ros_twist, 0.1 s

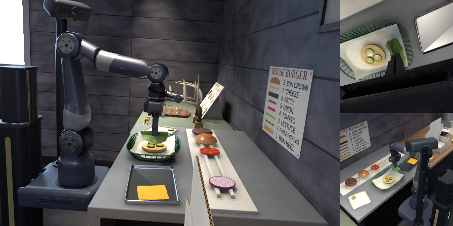R 371 -40 109, 0 -1 -100, 0 -100 1, 3. Base. Camera 444 -1068 391, -2 98 -19, 100 3 6

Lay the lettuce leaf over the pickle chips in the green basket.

twist: {linear: {x: -0.017, y: 0.224, z: -0.011}, angular: {x: 0.00, y: 0.00, z: 0.00}}
gripper: {position: 0.001}
cmd_vel: {linear: {x: 0.000, y: 0.000}, angular: {z: 0.00}}
